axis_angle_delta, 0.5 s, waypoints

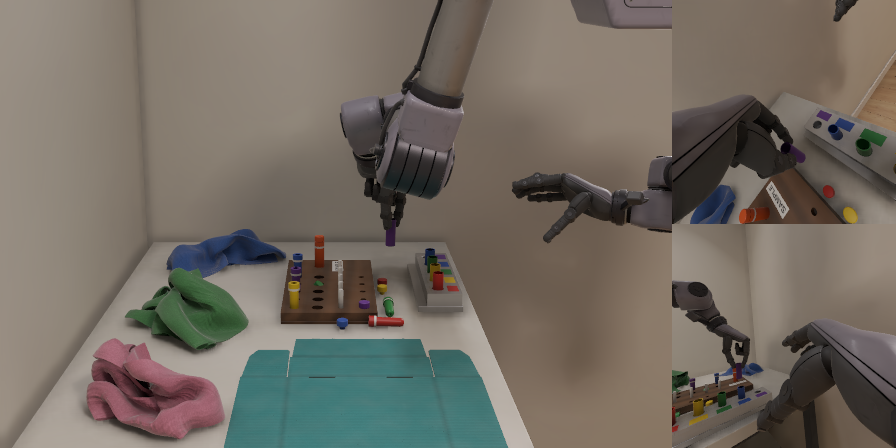R 489 61 131, -6 89 -44, 70 35 62, 96, tips 15 -12 123, 26 105 124, 5 106 125, -16 106 122, -40 102 103. L 496 321 113, 0 0 -100, -92 40 0, 5, tips 15 -32 124, 21 -59 126, 5 -44 67, -12 -42 59, -28 -39 54. Base. Camera -1129 424 533, 97 0 -25, 0 -100 0

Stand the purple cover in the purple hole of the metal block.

right position: 0.0 0.0 0.0; thumb: 0.0 0.0 0.0; index: 0.0 0.0 0.0; ring: 0.0 0.0 0.0
left position: 3.0 -6.8 -1.8; rotation: -0.02 0.00 -1.00 2.4; gripper: 0.0; thumb: 0.1 -0.6 -0.1; index: 0.0 0.6 -0.2; middle: 0.0 -0.1 0.0; ring: 0.0 0.0 0.0; little: 0.0 0.1 0.0
base: 0.0 0.0 0.0
